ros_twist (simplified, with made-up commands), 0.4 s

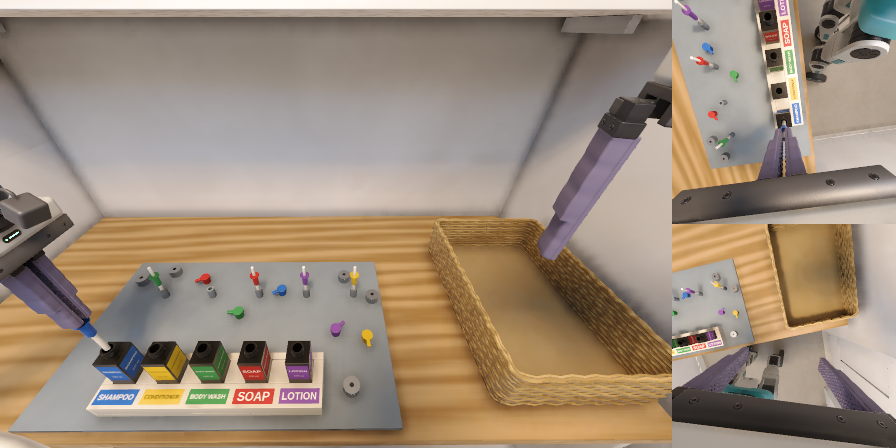R 405 -173 392, 0 0 -100, 0 -100 0, 128. L 229 466 225, 0 0 -100, -94 -35 0, 5. Base. Head 20 37. Camera 152 30 562, 75 27 -60, 34 -94 0

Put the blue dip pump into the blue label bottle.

right_twist: {linear: {x: 0.000, y: 0.000, z: 0.000}, angular: {x: 0.00, y: 0.00, z: 0.00}}
right_gripper: {position: 0.128}
left_twist: {linear: {x: 0.000, y: 0.000, z: -0.093}, angular: {x: 0.00, y: 0.00, z: 0.00}}
left_gripper: {position: 0.000}
cmd_vel: {linear: {x: 0.000, y: 0.000}, angular: {z: 0.000}}
head: {pan: 0.00, tilt: 0.00}
